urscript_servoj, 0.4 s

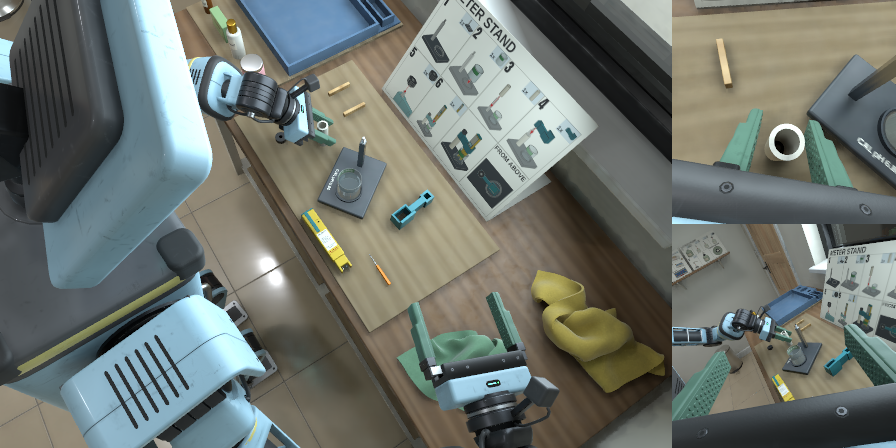R joints 15 48 40 112 -56 85 -29, 361 -387 338, 43 89 -14, 87 -45 -21, 110. L joints 49 32 -53 113 -151 69 30, 503 86 51, 58 -35 -74, -51 -86 0, 41. Torso joints 499. Base. Camera 148 -382 965, 23 28 -93, 79 -61 1
servoj([0.2657, 0.8401, 0.6910, 1.9596, -0.9715, 1.4828, -0.5056]) # right
rq_move(0) # right
servoj([0.8514, 0.5534, -0.9254, 1.9671, -2.6336, 1.2035, 0.5238]) # left
rq_move(159) # left
set_torso([0.499])
set_base([0.000, 0.000, 0.0000])

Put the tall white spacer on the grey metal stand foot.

servoj([0.8461, 0.5564, -0.9237, 1.9707, -2.6394, 1.1942, 0.5254]) # left
rq_move(252) # left
